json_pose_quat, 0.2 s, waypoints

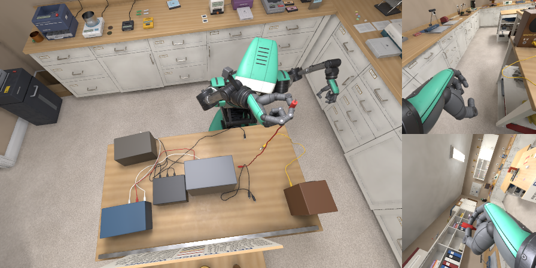R 625 -90 713, 27 86 44, 96 -29 -2, 1, tips 18 35 106, 19 57 107, 6 45 63, -10 43 56, -22 42 51. L 252 449 123, 28 -40 -87, -82 -57 -1, 17, tips 17 -24 107, 17 -69 108, 6 -43 74, -10 -40 66, -22 -39 60. Base. Camera 858 -336 1110, -43 -1 -90, 10 99 -5
{"right": {"position": [0.625, -0.090, 0.713], "rotation": [0.509, -0.429, -0.308, -0.680], "gripper": 0.001, "thumb": [0.018, 0.035, 0.106], "index": [0.019, 0.057, 0.107], "middle": [0.006, 0.045, 0.063], "ring": [-0.010, 0.043, 0.056], "little": [-0.022, 0.042, 0.051]}, "left": {"position": [0.252, 0.449, 0.123], "rotation": [0.114, 0.856, -0.451, 0.224], "gripper": 0.017, "thumb": [0.017, -0.024, 0.107], "index": [0.017, -0.069, 0.108], "middle": [0.006, -0.043, 0.074], "ring": [-0.010, -0.040, 0.066], "little": [-0.022, -0.039, 0.060]}, "base": [0.000, 0.000, 0.000]}

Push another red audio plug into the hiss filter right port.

{"right": {"position": [0.624, -0.090, 0.716], "rotation": [0.506, -0.428, -0.306, -0.683], "gripper": 0.000, "thumb": [0.019, 0.046, 0.101], "index": [0.021, 0.046, 0.101], "ring": [-0.010, 0.044, 0.055], "little": [-0.021, 0.041, 0.052]}, "left": {"index": [0.017, -0.069, 0.107], "ring": [-0.010, -0.040, 0.065]}}
